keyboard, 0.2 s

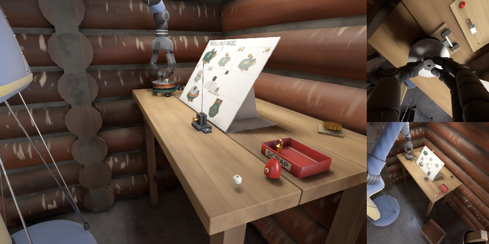R -105 135 1044, 0 100 -1, 93 0 -37, 17, tips 0 -20 175, 15 20 177, -15 18 177. Base. Camera 1083, 0 36 93, 100 0 0

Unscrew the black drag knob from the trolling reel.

> r1 w1 q15 x15
